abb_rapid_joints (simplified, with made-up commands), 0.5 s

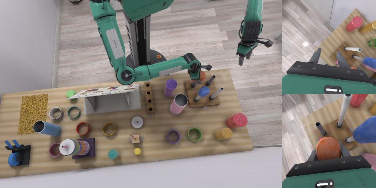R joints 58 7 -92 90 -138 59 35, 521 176 945, 28 42 -86, 83 -56 0, 63. L joints 40 65 -47 115 -129 82 60, 570 397 1081, 38 11 -92, 29 -96 1, 55. Torso joints 820. Base. Camera 811 -320 1975, -31 9 -95, 40 92 -4
T_ROB_R: MoveAbsJ [58.5,6.8,-91.9,89.8,-138.3,58.7,34.8], v10, fine, tool0;
T_ROB_R: g_MoveTo 62.6;
T_ROB_L: MoveAbsJ [40.3,64.5,-46.8,115.2,-129.1,82.4,59.7], v10, fine, tool0;
T_ROB_L: g_MoveTo 55.0;
Set_torso [820.2];
Set_base [0.0,0.0,0.0];

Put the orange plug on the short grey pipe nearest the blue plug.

T_ROB_R: MoveAbsJ [58.1,6.8,-92.2,89.1,-138.6,58.3,34.6], v20, fine, tool0;
T_ROB_R: g_MoveTo 61.2;
T_ROB_L: MoveAbsJ [40.3,64.5,-46.8,115.2,-129.0,82.4,59.6], v10, fine, tool0;
